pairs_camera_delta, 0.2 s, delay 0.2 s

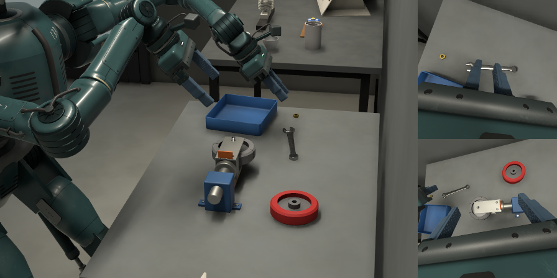R 2 -110 1434, 69 65 33, -10 53 -84, 110. L 180 -113 1687, 65 72 25, -17 46 -87, 23. Base. Camera 804, -3 -89 -46

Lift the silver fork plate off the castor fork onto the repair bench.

R: position x=+8 y=+5 z=-14 rotation rx=-4.6 ry=+6.5 rz=+2.9 | L: position x=+0 y=-1 z=-1 rotation rx=-0.1 ry=+0.0 rz=+0.0 | base forward=+0 left=+0 turn_left=+0.0
